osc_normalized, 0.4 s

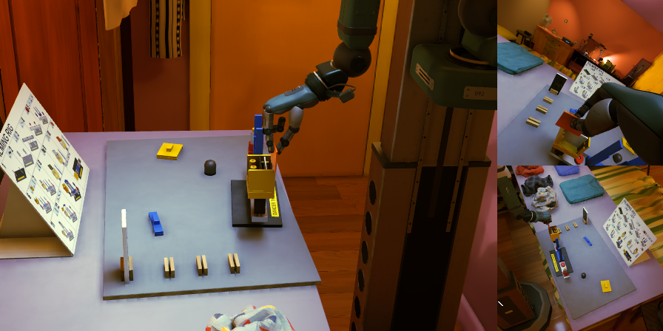R 129 -427 244, 17 -19 -97, -12 -98 17, 0, tips 15 40 124, 17 53 125, 6 45 62. Base. Camera 1434 -638 885, -88 11 -46, 10 99 4

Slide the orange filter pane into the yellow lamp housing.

[-0.025, 0.000, 0.004, 0.000, -0.008, 0.001, 1.00, 0.000, 0.000, 0.000, 0.000, 0.000, 0.000, 0.000, 0.000, 0.000, -0.006, 0.000, 0.000]
